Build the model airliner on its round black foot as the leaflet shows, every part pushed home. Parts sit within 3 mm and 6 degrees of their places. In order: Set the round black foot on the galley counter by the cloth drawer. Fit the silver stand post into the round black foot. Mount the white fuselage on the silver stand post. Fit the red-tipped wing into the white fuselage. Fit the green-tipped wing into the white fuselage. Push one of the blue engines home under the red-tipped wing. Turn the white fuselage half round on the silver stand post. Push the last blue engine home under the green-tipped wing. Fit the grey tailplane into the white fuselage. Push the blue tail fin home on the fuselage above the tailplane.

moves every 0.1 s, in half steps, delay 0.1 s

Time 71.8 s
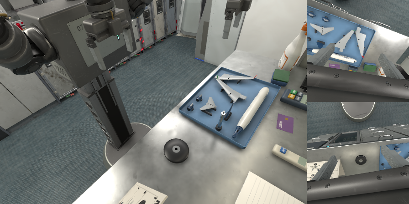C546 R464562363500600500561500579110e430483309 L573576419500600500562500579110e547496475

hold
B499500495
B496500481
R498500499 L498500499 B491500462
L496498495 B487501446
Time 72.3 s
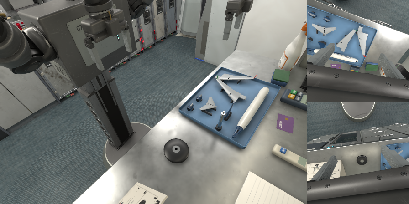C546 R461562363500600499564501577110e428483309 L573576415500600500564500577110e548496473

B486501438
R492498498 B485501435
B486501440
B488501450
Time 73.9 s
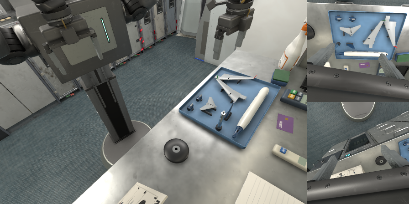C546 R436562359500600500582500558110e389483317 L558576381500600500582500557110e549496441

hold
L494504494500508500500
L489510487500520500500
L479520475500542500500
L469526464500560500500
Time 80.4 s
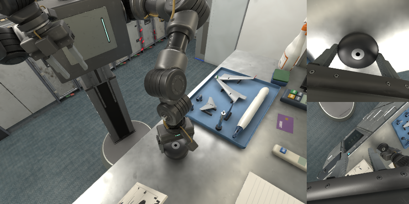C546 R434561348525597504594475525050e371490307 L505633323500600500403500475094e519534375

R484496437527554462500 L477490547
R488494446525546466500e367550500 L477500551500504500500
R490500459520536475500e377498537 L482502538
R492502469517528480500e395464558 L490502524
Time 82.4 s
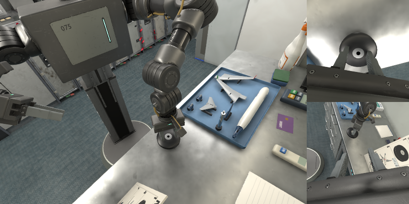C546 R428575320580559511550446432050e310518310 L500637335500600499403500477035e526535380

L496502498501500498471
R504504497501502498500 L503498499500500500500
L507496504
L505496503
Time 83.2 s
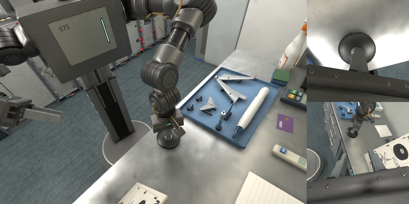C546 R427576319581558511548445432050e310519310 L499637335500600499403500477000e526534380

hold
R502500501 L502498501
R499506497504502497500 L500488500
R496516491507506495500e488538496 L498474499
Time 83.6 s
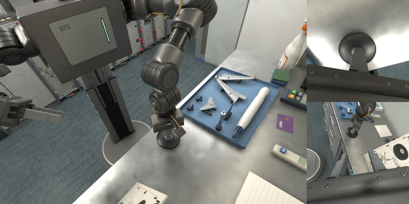C546 R427576319581558510548445432050e310519310 L499637335500600499403500477000e526534380

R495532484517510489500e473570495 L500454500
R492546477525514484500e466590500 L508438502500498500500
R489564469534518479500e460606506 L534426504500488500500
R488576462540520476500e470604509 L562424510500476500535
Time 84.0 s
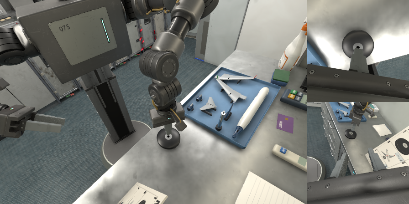C546 R427581316585552511541450424050e306530310 L499629335500600499403500477000e527529382

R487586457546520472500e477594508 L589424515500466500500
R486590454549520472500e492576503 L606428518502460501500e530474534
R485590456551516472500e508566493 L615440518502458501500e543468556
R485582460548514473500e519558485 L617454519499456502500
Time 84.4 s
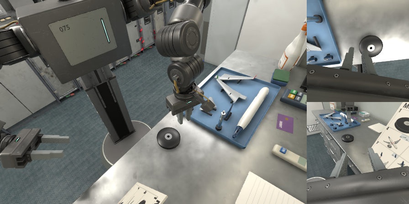C546 R424598307594530512521472406050e302548311 L517613338501600500411501455028e534520391

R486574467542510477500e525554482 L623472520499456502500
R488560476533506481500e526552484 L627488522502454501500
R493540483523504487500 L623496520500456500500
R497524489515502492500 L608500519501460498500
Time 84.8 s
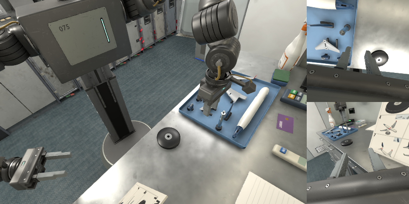C546 R422610301598515513514494401050e306558308 L537608341499600500425499434035e541518400

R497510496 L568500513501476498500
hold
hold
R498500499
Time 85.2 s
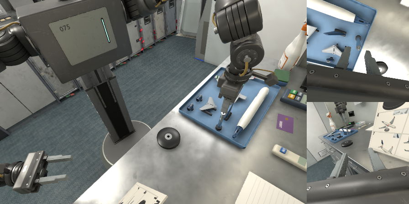C546 R421613300599510513513500401050e308561307 L552608343500600500438500421035e544520402

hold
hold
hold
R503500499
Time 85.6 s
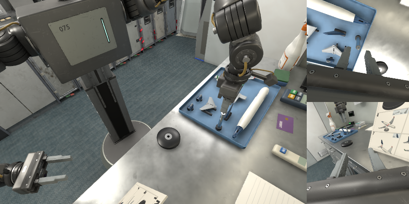C546 R421613300599510512513500401050e308561307 L552608343500600500438500421035e544520402

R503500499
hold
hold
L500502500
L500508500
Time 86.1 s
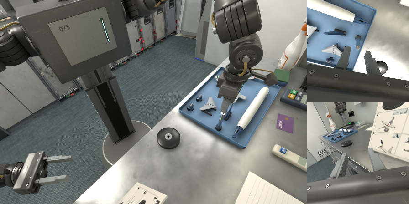C546 R422613299599510513513500401050e308561307 L551608343500600500438500421035e544520402

L499520502
L497534501
L497546501499500502500
L497550501
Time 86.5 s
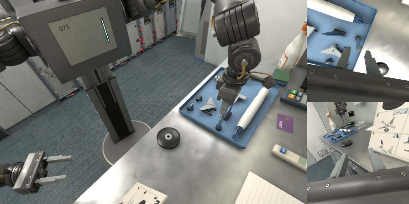C546 R421613300599510513513500401050e308561307 L551612343500600500438500421035e545522402

L499550502
L499546502
L499544502
L500538500
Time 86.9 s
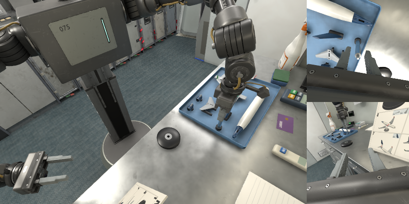C546 R422613300599510512513500401050e308561307 L551620343499600500438499421035e546528401

L500528500
L500516500
hold
hold
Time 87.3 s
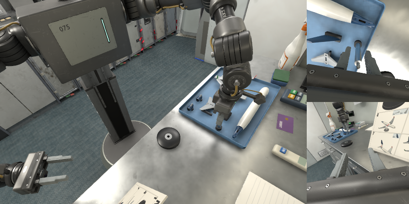C546 R422613299599510512513500401050e308561307 L551627343499600500438499421035e547532400

L500498500500500500465
hold
hold
hold
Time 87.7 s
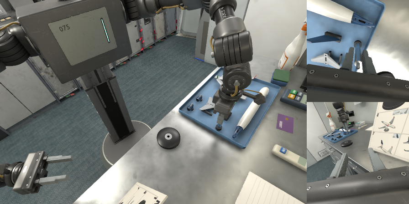C546 R422613300599510512513500401050e308561307 L551627343499600500438499421014e546532400

hold
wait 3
L500486500
L496472500
L475456496
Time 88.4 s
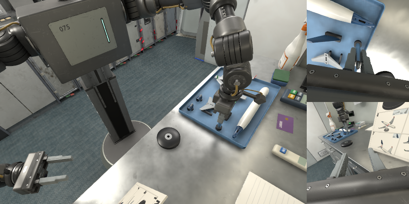C546 R422613300599510513513500401050e308561307 L551626343499600500438499421013e546532400

R499498502 L446452494
L405460486e480466487
L376476482e471476473
L357490479e461486459
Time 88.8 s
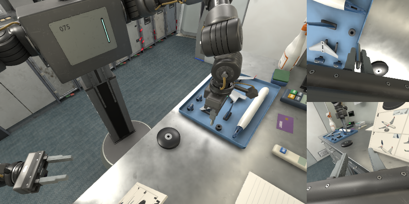C546 R422613300599510512513500401050e308561307 L539618342499600499438499421013e545526400

L354496477
L357500479
L361502481
L395512485
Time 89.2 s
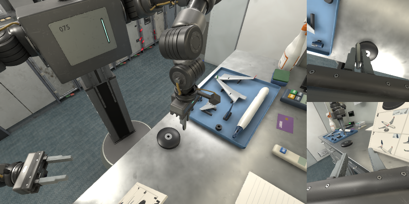C546 R421613300599510512513500401050e308561307 L511617337500600500438500421013e536524391

L432522491
L471530496
L491528500
L502518501
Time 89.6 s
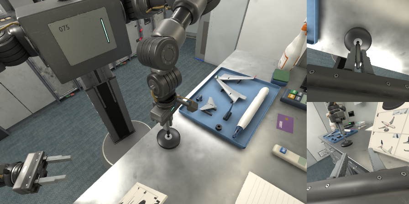C546 R421613300599510512513500401050e308561307 L499620336499600500438500421013e530527384

L502508501498500499500
hold
hold
hold
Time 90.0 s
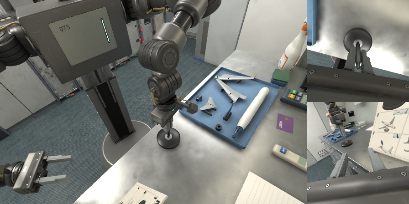C546 R421613300599510513513500401050e308561307 L499623336500600499438499421013e530529384

L500500500
L500502500502500501500
L497504501
L497504501
L500506500
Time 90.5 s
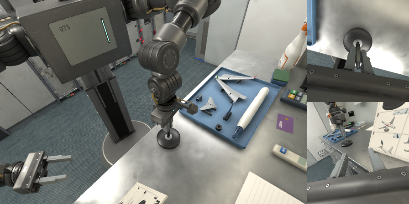C546 R422613300599510512513500401050e308561307 L499623336499600500438499421013e529530383

L500506500
L500510500
L500510500
L500512500
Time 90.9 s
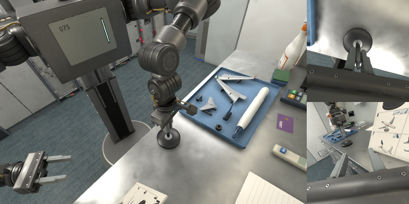C546 R421613300599510512513500401050e308561307 L499624336499600500438500421013e529530383

L500510500
hold
hold
hold
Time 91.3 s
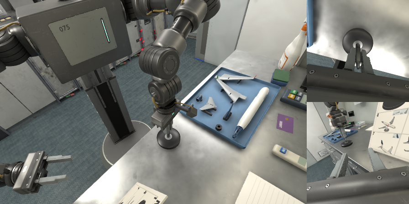C546 R421613300599510512513500401050e308561307 L499627336499600500438500421013e529532383

L500506500
L500512500
L500520500
L500528500
L500532500500500500500
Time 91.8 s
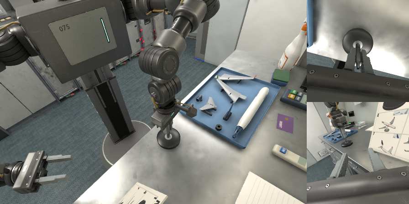C546 R421613300599510512513500401050e308561307 L499627336500600500438500421013e529532383

L500532500
L500530500
L500526500
L500518500
